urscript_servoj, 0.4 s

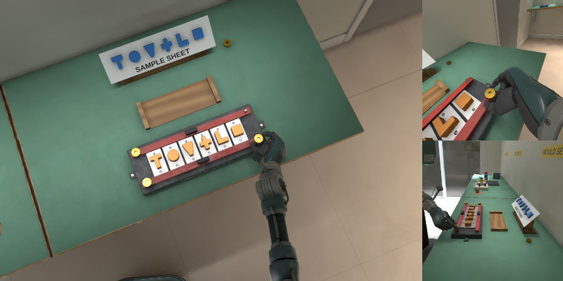R joints 13 61 -28 76 33 -20 95, 603 -473 66, 58 42 -70, 58 -81 0, 22, tips 15 21 124, 16 72 126, 6 44 74, -10 41 66, -21 39 59. Torso joints 785. Base. Camera 213 -291 1485, 27 -2 -96, -7 -100 0
servoj([0.2298, 1.0613, -0.4867, 1.3303, 0.5838, -0.3422, 1.6604])
rq_move(197)
set_thumb([0.015, 0.021, 0.124])
set_index([0.016, 0.072, 0.126])
set_middle([0.006, 0.044, 0.074])
set_ring([-0.010, 0.041, 0.066])
set_little([-0.021, 0.039, 0.059])
set_torso([0.785])
set_base([0.000, 0.000, 0.0000])

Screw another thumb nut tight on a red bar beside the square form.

servoj([0.2321, 1.0570, -0.4879, 1.3257, 0.5828, -0.3408, 1.6580])
rq_move(222)
set_thumb([0.015, 0.028, 0.124])
set_index([0.015, 0.065, 0.125])
set_ring([-0.010, 0.041, 0.065])
set_little([-0.022, 0.040, 0.058])
set_base([0.000, 0.000, -0.0004])
